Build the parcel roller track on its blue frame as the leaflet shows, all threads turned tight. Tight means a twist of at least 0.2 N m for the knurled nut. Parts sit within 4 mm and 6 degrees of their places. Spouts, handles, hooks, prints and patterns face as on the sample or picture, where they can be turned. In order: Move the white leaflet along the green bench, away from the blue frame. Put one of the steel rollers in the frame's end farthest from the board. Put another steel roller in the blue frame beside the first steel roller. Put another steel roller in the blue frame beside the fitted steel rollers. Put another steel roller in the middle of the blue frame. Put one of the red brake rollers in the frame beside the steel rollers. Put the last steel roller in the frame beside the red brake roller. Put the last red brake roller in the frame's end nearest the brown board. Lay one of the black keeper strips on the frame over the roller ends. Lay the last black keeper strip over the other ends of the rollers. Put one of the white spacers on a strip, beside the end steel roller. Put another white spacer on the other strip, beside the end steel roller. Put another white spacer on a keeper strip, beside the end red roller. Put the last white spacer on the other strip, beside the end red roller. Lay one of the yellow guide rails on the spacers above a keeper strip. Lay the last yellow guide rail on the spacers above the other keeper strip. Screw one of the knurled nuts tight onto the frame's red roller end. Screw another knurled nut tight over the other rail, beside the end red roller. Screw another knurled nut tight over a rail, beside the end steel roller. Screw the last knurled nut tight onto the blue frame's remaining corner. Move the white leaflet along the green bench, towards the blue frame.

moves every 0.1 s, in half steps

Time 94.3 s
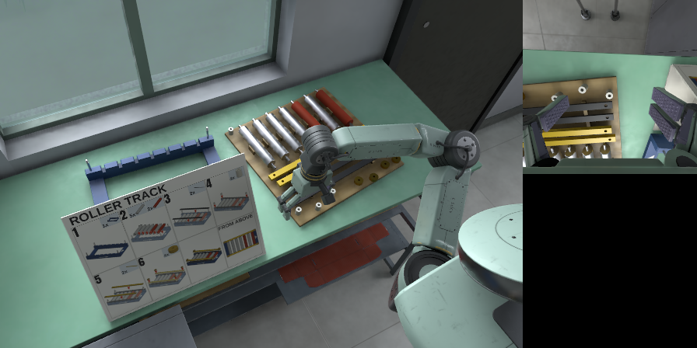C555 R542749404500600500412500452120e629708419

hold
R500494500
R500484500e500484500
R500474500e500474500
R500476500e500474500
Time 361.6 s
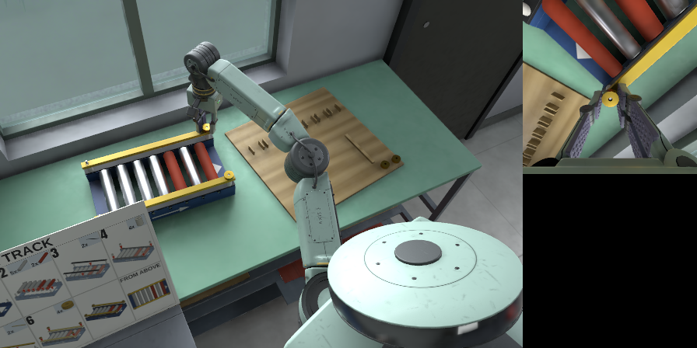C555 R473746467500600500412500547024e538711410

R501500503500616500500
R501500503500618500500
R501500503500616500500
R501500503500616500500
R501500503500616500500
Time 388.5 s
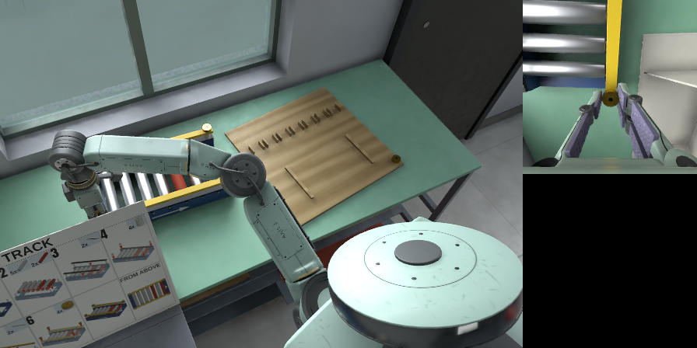C555 R411746391500600500546500411028e500698389

R500498500500400500500
R501500498499384502500
R501500498499384502500
R500500500500382500500
R500500500500380500500
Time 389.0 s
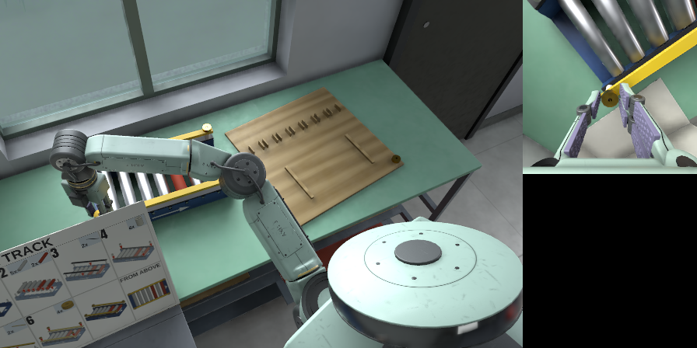C555 R411745391500600500599500487031e499702391

R500500500500380500500
R500500500500380500500
R500500500500382500500
R498500499499380502500
R500502500499382502500
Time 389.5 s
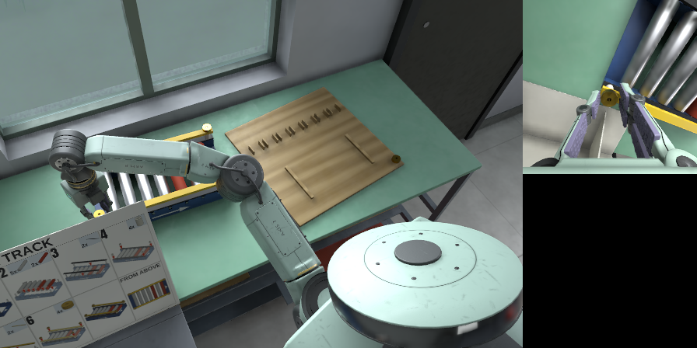C555 R411745391500600500561500579031e498706392

R500500500500382500500
R500500500502380501500
R501500498500382500500
R502502501500380500500
R500500500500380500500
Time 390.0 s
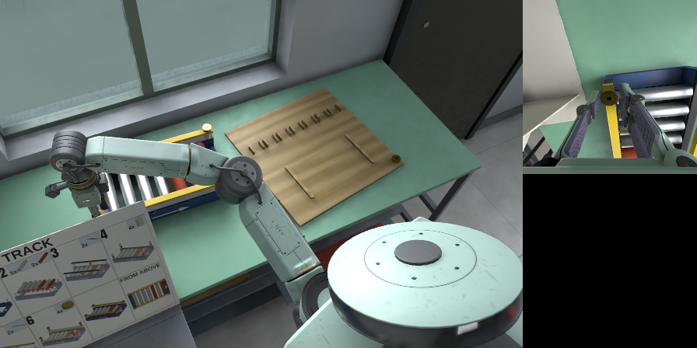C555 R411745391500600500472500596031e497709393

R500500500499380502500
R500500500499384502500
R500500500500382500500
R500500500500382500500
R498500499500380500500
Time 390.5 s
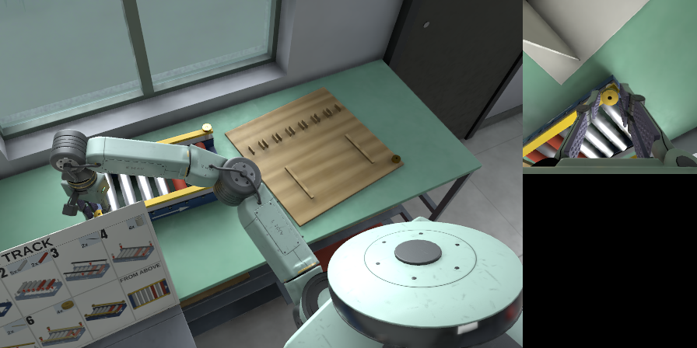C555 R411745391500600500401500514031e497712394

R500500500500382500500
R500500500502380501500
R500500500502380501500
R500500500500382500500
R500500500500386500483
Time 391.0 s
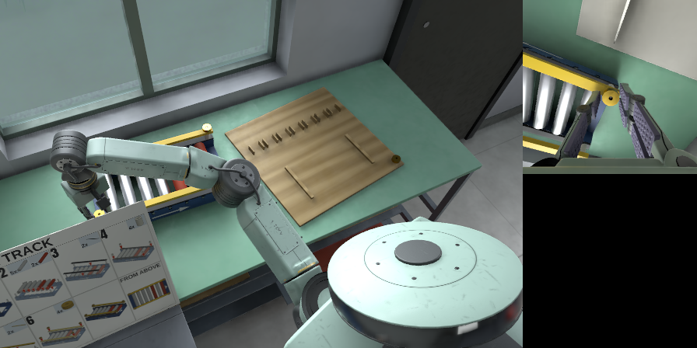C555 R411745391500600500438500422031e496714394

R500502500500410500500
R500502500500452500500
R500502500500518500500e505484498
R499502502500578500500
R499502502500610500500
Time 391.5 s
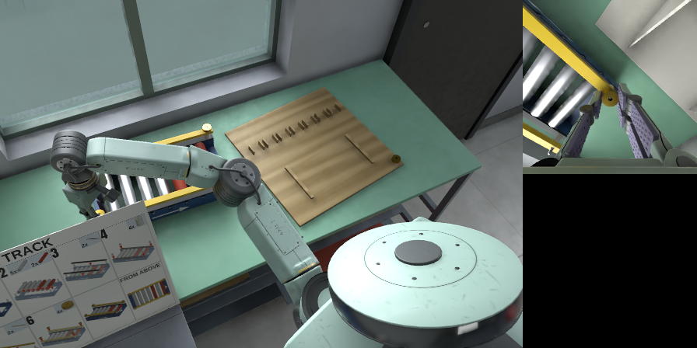C555 R411745391500600500453500412024e497712394

R499500502500618500500
R499500502500616500500
R499500502500616500500
R499500502500618500500
R499500502500616500500
